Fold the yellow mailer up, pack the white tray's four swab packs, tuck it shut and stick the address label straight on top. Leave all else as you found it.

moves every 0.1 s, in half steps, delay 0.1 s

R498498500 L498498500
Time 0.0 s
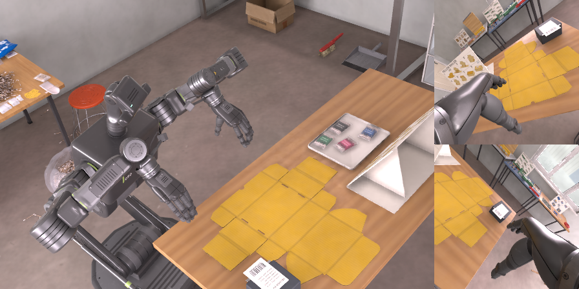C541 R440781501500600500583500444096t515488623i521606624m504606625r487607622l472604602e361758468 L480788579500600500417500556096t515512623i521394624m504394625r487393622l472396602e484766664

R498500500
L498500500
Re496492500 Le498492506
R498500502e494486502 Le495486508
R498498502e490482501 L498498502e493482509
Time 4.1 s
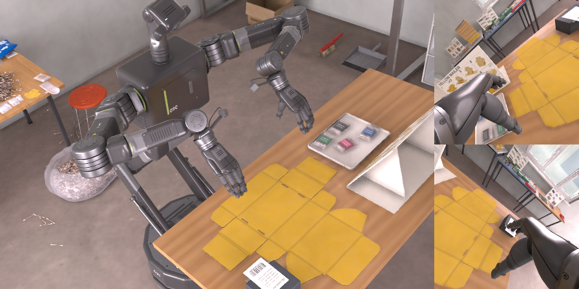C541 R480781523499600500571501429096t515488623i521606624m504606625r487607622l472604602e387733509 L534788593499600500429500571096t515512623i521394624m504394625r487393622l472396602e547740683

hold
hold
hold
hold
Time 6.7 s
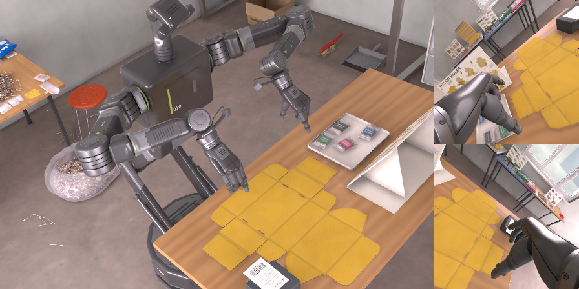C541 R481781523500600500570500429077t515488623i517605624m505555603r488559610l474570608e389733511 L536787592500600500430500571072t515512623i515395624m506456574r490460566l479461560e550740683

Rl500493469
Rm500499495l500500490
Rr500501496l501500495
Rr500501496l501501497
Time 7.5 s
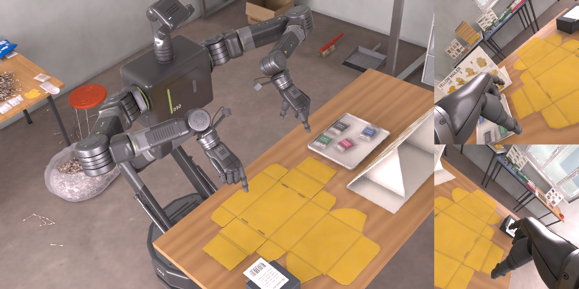C541 R481781523500600500570500429072t515488623i515605624m506544574r490540566l479539559e389733511 L536787592500600500430500571072t515512623i515395624m506456574r490460566l479461560e550740683

R501510518512500499500
R502514524518502499500l500500501
R504520530524502500500e506502500
R503524538530504500500
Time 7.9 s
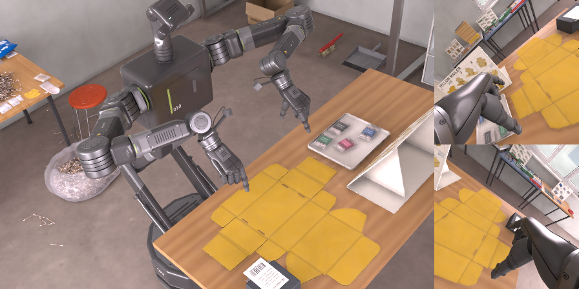C541 R482784528500599511570508429072t515488623i515605624m506544574r490540566l479539560e390734510 L536787592500600500430500571072t515512623i515395624m506456574r490460566l479461560e550740683

R504524546534506501500
R506522553538506501500e510514497
R508522557544508501500e508516497
R507520563550512502500e506518496
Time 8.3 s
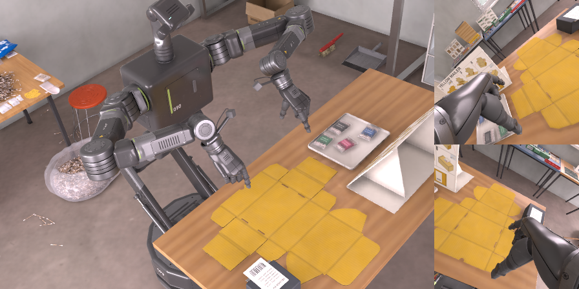C541 R483789539500593537567528431072t515488623i515605624m506544574r490540566l478539560e392736510 L536787592500600500430500571072t515512623i515395624m506456574r490460566l479461560e550740683

R509516567554514502500e510518497
R513506569558518503500e510522497
R515502569564522505500e510524497
R521494568568526507500e512524497
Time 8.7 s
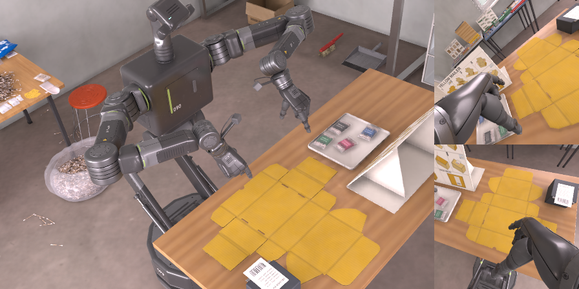C541 R486791555505570571558556441072t515488623i515605624m506544574r490540566l478539560e394740509 L536788592500600500430500571072t515512623i515395624m506456574r490460566l479461560e550740683

R525486560570528507500e508526497
R530480557573534512500e510534497
R537472545575538514500e508536497
R544470532579542516500e512534499
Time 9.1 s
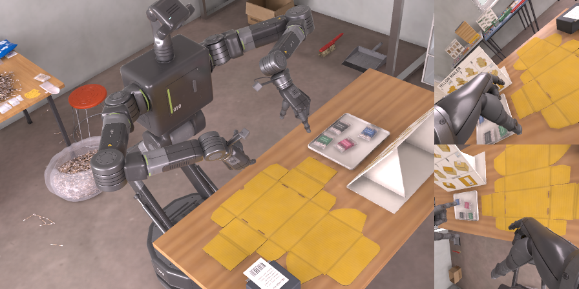C541 R493786568521527594541585467072t515488623i515605624m506544574r490540566l478539560e396746508 L536787592500600500430500571072t515512623i515395624m506456574r490460566l479461560e550740683

R549472514581546520500e508534499
R554474498582550525500e510536501
R558484480582552529500e508540501
R559494465584554533500e510542503
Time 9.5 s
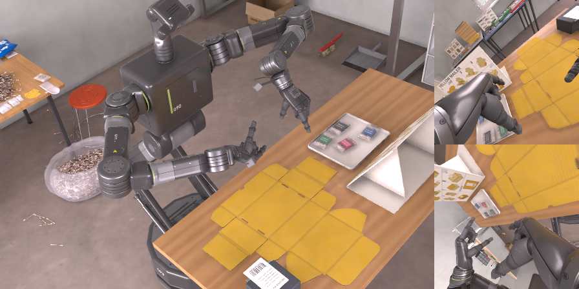C541 R506779570552479582522597512072t515488623i515605624m506544574r490540566l478539560e398753508 L536787592500600500430500571072t515512623i515395624m506456574r490460566l479461560e550740683

R558512448583556539500e506542502
R555530436583558541500e508544505
R548552428583560545500e506542504
R538574423582560549500e504542506
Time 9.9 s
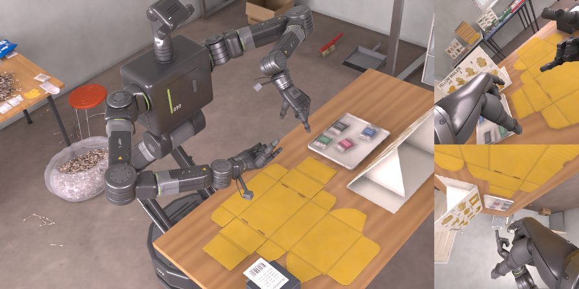C541 R520783556587463532511578561072t515488623i515605624m506544574r490540566l478539560e400762509 L536788592500600500430500571072t515512623i515395624m506456574r490460566l479461560e550740683

R526594424582560553500e503544508
R523580438586554553500
R531542462597548548500
R539504485601542540500
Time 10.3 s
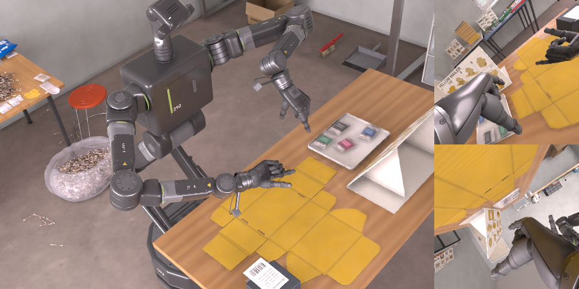C541 R527801539598497478522533592072t515488623i515605624m506544574r490540566l478539560e402770510 L536787592500600500430500571072t515512623i515395624m506456574r490460566l479461560e550740683

R538494499607540539500
R533492509607538537500
R529494518607536539500
R526494524607536539500e539506511
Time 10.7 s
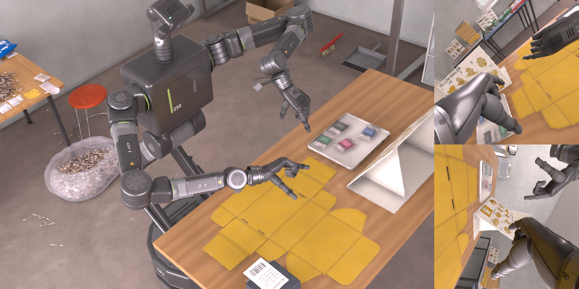C541 R535803538582548469548471583072t515488623i515605624m506544574r490540566l478539560e409772512 L536788592500600500430500571072t515512623i515395624m506456574r490460566l479461560e550740683

R522498526607536543500e537504511
R511510517591536547500
R497520510570530552500e525504510
R485524511558524553500e521502508
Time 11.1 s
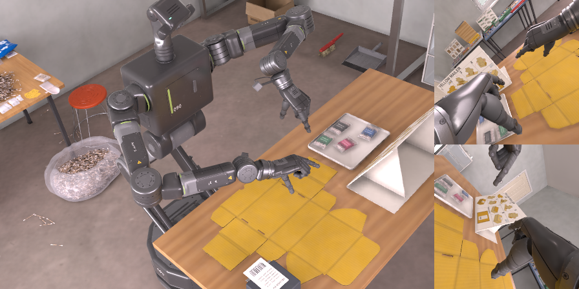C541 R538806544554584499579449534072t515488623i515605624m506544574r490540566l478539560e417773514 L536788592500600500430500571072t515512623i515395624m506456574r490460566l479461560e550740683

R476520522552518550500e519502508
R471510532550512548500
R469502540549508546500
R463500533533500541500
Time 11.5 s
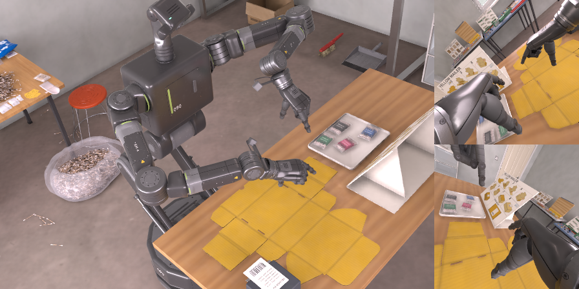C541 R532811550522593531596475508072t515488623i515605624m506544574r490540566l478539560e421773516 L536787592500600500430500571072t515512623i515395624m506456574r490460566l479461560e550740683

R450510502497484532500
R440518469468470522500e494486494
R436520453459466517500e489484491
R439516455461468517500e491486493
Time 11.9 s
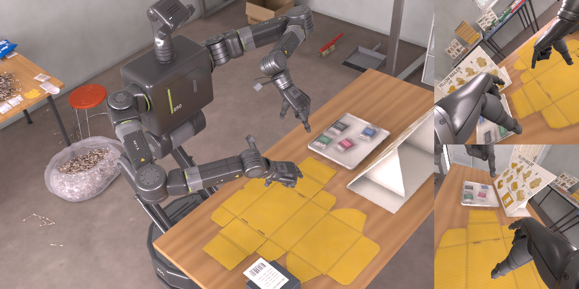C541 R520814549498597526598497520072t515488623i515605624m506544574r490540566l478539560e422771516 L536788593500600500430500571072t515512623i515395624m506456574r490460566l479461560e550740683

R445510456465470515500e492484493
R451506462471472516500e494486496
R458502467477476514500e494486496
R464500471481480513500e496490498
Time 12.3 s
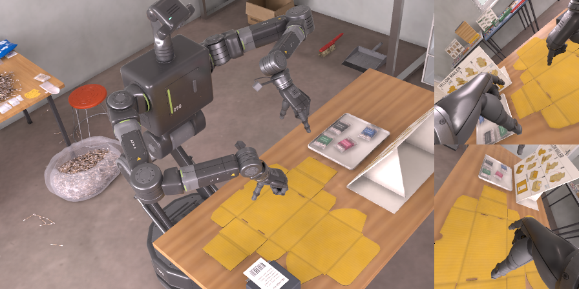C541 R509816539484599501591515539072t515488623i515605624m506544574r490540566l478539560e419768514 L536787592500600500430500571072t515512623i515395624m506456574r490460566l479461560e550740683

R470500476485484511500
R477498482489488507500
R483498489492492505500
R488498495
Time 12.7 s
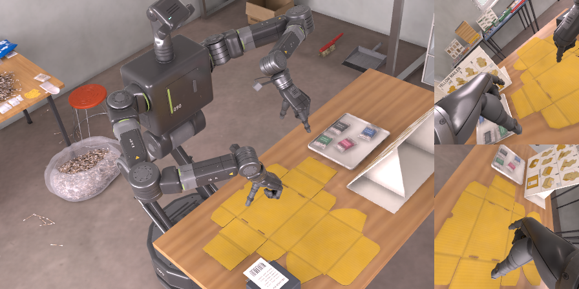C541 R503817534478597489585525547072t515488623i515605624m506544574r490540566l478539560e418766514 L536787592500600500430500571072t515512623i515395624m506456574r490460566l479461560e550740683

hold
R498498500
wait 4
R498496502
hold
hold
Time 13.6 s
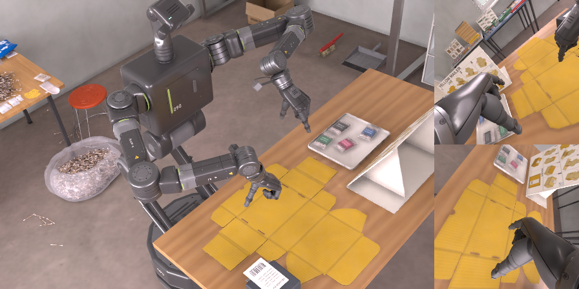C541 R502816533477597487584526547072t515488623i515605624m506544574r490540566l478539560e418765513 L536787592500600500430500571072t515512623i515395624m506456574r490460566l479461560e550740683

R496496500
hold
hold
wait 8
R498506502t500505502i500489502 L507518485500516500500t500495502i500511502
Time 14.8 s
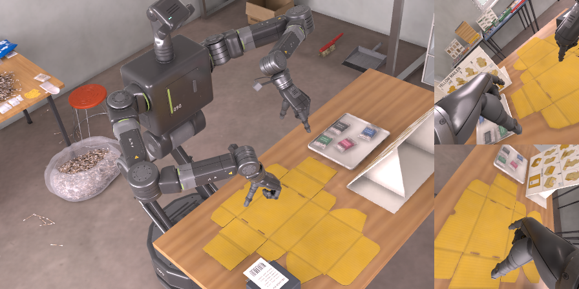C541 R502816533477597487584526547072t515488623i515605624m506544574r490540566l478539560e418765513 L536787592500600500430500571072t515512623i515395624m506456574r490460566l479461560e550740683

R498514502t500510501i500484500 L519536467500530500500t500490501i500516500
R500518500t500511501i500485496 L525546462502538500500t500490501i500515496
R500516500t500511500i500488489 L525544460502538500500t500489500i500512489
R498516500t500510495i501488484 L523544460500538500500t500490495i501512484
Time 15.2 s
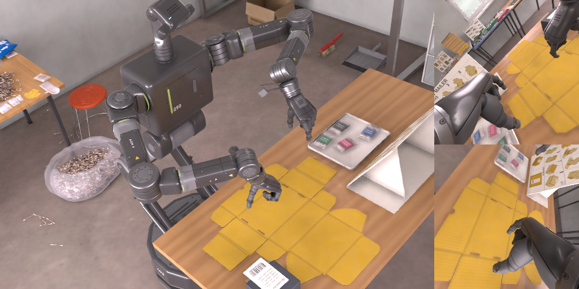C541 R502819533477597487584526547052t515499624i515587622m506544574r490540566l478539560e418767513 L540795586499600501447498584052t515502624i515413622m506456574r490460566l479461560e551744682

R496516500t500511488i501491488 L521544462498538498500t500488488i501509488
R496516500t501511484i501497494 L521544462498538498500t501488484i501503494
R496516502t501509488i500502500 L523546462500538500500t500493489i499498500
R498516502500498500500t499507498i501493498m500500499r500500499l500500499 L523544462500538500500t499493498i501507498m500500499r500500499l500500499e505516466
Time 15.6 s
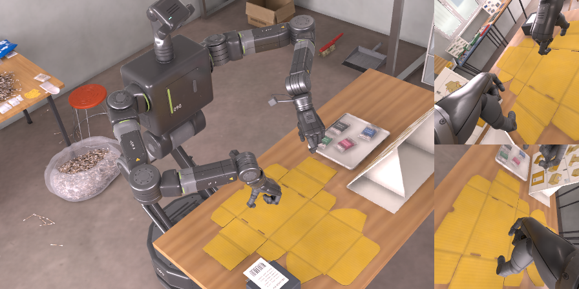C541 R502823533477597487584526547032t516514611i516577608m506544574r490540566l478539560e418769514 L545805578500600502472498596031t516486611i516423608m506456574r490460566l479461560e552748678

R498516500t499500499i500499499m501500500r499500500 L523544460500538500500t499500499i500501499m500501500r501500500e503514458
R498516500t500503497i500497498m501500500r500500499 L523542460500538500500t500496497i500503498
R498514500t501511494i501493497m500500498r500501498l501501498 L523542462500538500500t501488494i501508497m500500498r500500498l501500498
R496518502t501500498i500502501m499500500r500500501l501500500 L521546462500538498500t501500498i500498501m500499500r499500500l501500500
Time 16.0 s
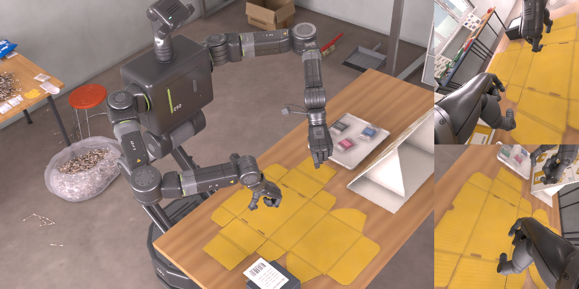C541 R502827533477597487584526548025t516519607i517574606m507544574r490540565l478539559e418770514 L551815569500600503500497600025t515481608i517426607m506457574r491460566l479461559e553752670

R498516500t500496500r500500501 L521544460500538498500m500500501l500500501
R498516500i499506502 L523544462500538498500r500500501
R498516500m500500501l500500501 L525542462500538500500
R498516502 L523542462500538500500
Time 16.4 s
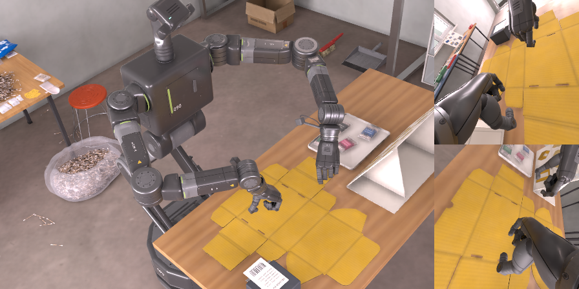C541 R502831533477596487584526548028t516517606i516576608m506543574r490540566l479539559e418772515 L556825561501600503527497596027t516482607i516424608m506457575r490460566l478461560e552760658

R498514502 L521540464500536498500
R498508500 L512526477500522498500
hold
hold
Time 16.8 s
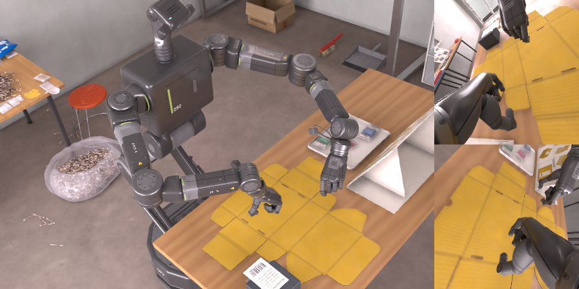C541 R502834533477597487584526548028t516517606i516576608m506543574r490540566l479539560e418774515 L560832554501600504546496589027t516483607i516424608m506457575r490460566l478461560e548768644

L498496504498500498500
hold
L500498500500500500500
hold
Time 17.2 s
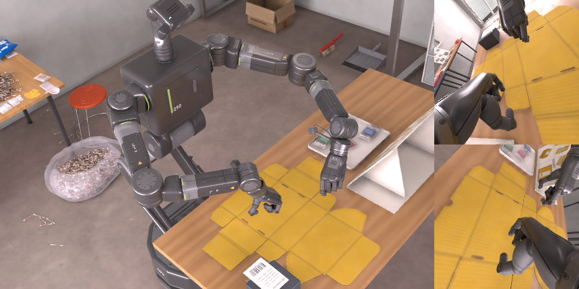C541 R502833533477597487584526548028t516517606i516576608m506543574r490540566l479539560e418774515 L560832555502600503546496589027t516483607i516424608m506457575r490460566l478461560e548768645

hold
R498498502
hold
L498496504
L496494504
